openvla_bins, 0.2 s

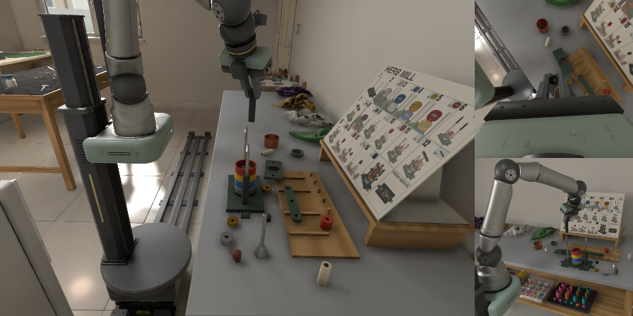R 40 -169 666, 23 57 79, 87 25 -43, 16. Base. Camera 1240, 3 -88 -47

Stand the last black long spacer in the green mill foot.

120 134 130 129 127 128 21 128 128 128
